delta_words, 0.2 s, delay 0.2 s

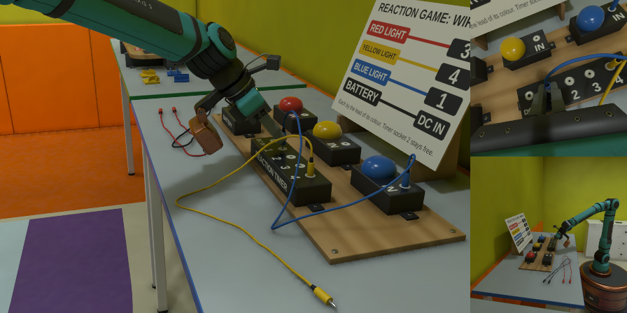R 91 336 913, 62 78 8, 14 0 -99, 10. Camera 418, 0 39 92, 100 -1 0

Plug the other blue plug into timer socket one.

R down 12 away 1 tipaway 0 close 10
